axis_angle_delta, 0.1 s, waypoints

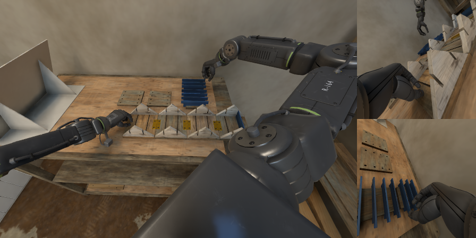R 430 -577 128, -2 0 -100, 99 -12 -2, 14, tips 13 26 104, 17 53 105, 3 52 105, -11 53 102, -23 55 92. L 535 -162 38, 10 -41 -91, -22 88 -42, 0, tips 13 -30 105, 13 -49 105, 5 -37 62, -8 -34 56, -18 -33 50. Base. Head -44 50. Camera 106 -56 526, 46 -44 -77, -70 -72 0

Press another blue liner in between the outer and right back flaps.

right position: 9.5 -2.5 -0.6; rotation: -0.01 -0.03 -1.00 24.2; gripper: 1.4; thumb: 0.0 0.0 0.1; index: 0.0 0.0 0.0; middle: 0.0 0.0 -0.1; ring: 0.0 0.0 0.0; little: 0.0 0.0 0.0
left position: 0.1 0.0 -0.5; rotation: 0.92 0.39 -0.07 0.3; gripper: 1.3; thumb: -0.2 1.3 0.2; index: 0.0 0.0 0.0; middle: -0.1 0.0 0.0; ring: 0.0 0.0 0.0; little: 0.0 0.0 0.0
base: 0.0 0.0 0.0
head: 0.4 0.0
